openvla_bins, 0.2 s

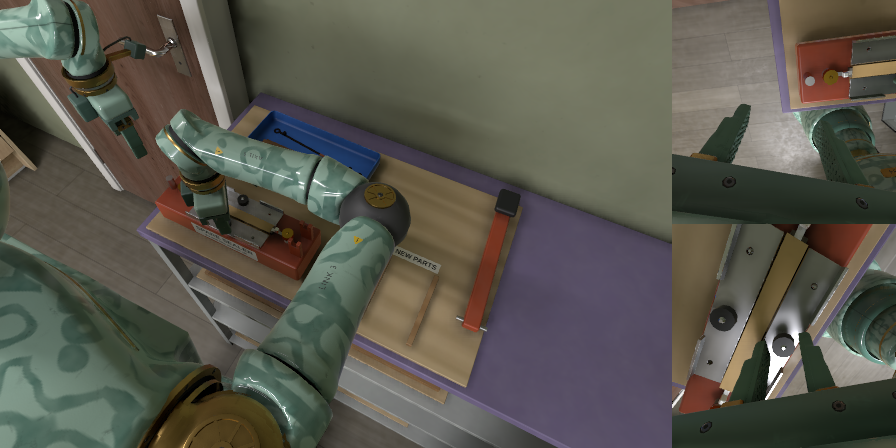R -211 -8 762, -1 53 85, 23 82 -52, 30. L -372 -152 726, -2 53 84, 69 62 -38, 66. Base. Camera 739, 1 -53 -85

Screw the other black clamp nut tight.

128 128 128 129 81 52 69 128 128 128 128 128 128 153 128 128 128
